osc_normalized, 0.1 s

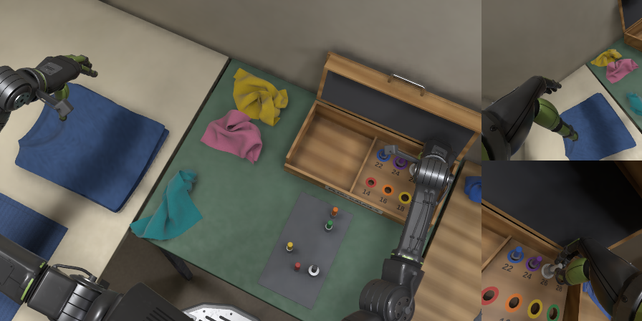R 728 -292 935, 1 2 -100, 100 -8 1, 4, tips 15 37 124, 24 56 125, 6 55 125, -10 43 56, -22 42 51. L 421 450 1226, 0 0 -100, -100 -1 0, 96, tips 15 12 123, 21 -106 124, 4 -106 125, -13 -107 122, -28 -104 102. Base. Camera 84 -174 2371, 29 19 -94, 45 -89 -4

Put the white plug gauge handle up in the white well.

[0.003, -0.002, -0.010, 0.000, 0.000, 0.000, 1.00, 0.000, -0.008, 0.000, 0.000, 0.000, 0.000, 0.000, 0.000, 0.000, 0.000, 0.000, 0.000, 0.000, 0.000, 0.000, 0.000, 0.000, 0.000, 0.000, 0.000, 0.000, -1.00, 0.000, 0.000, 0.000, 0.000, 0.000, 0.000, 0.000, 0.000, 0.000, 0.000, 0.000, 0.000, 0.000, 0.000, 0.000, 0.000, 0.000, 0.000]
